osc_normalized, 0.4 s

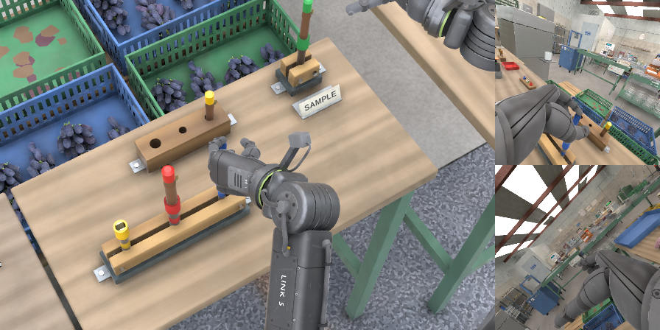R 517 -188 451, 73 68 -4, 68 -73 1, 81, tips 13 -10 103, 18 89 104, 3 90 105, -11 90 102, -24 88 86. L 554 5 234, 53 -63 -57, -77 -64 1, 11, tips 12 -22 104, 15 -54 105, 5 -36 62, -8 -34 55, -18 -33 50. Camera 149 473 1238, 31 -39 -87, -76 -65 2

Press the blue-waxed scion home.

[0.006, -0.004, -0.003, 0.000, 0.000, 0.000, -1.00, 0.000, 0.000, 0.000, 0.000, 0.000, 0.000, 0.000, 0.000, 0.000, 0.000, 0.000, 0.000, 0.000, 0.000, 0.000, 0.028, -0.024, 0.124, -0.003, 0.000, 0.005, 0.49, 0.000, 0.009, 0.000, -0.015, -0.027, -0.004, 0.000, 0.000, 0.000, 0.000, 0.000, 0.000, 0.000, 0.000, 0.000]
